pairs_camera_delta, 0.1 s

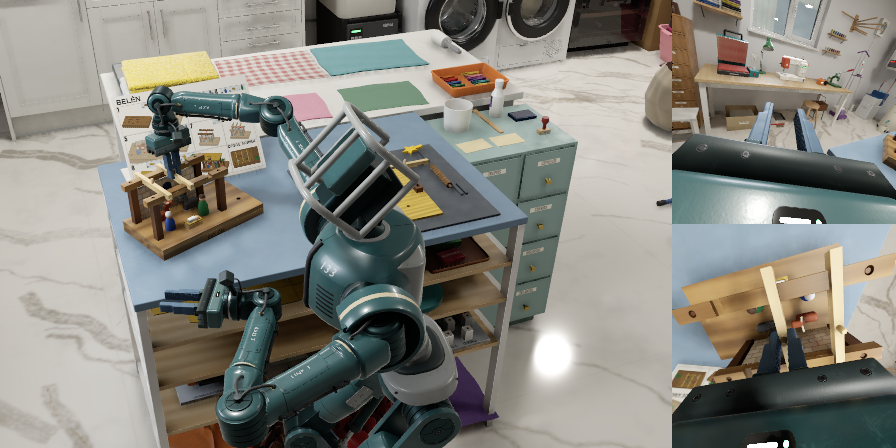R -438 -138 2111, 6 87 49, -72 38 -58, 11. L -352 161 1637, -100 -4 5, 7 -54 84, 30. Base. Camera 1225, 0 -83 -55

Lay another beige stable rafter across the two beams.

R: position x=+0 y=+2 z=+1 rotation rx=-0.1 ry=+0.1 rz=+0.0 grip=-11 | base forward=+0 left=+0 turn_left=+0.0
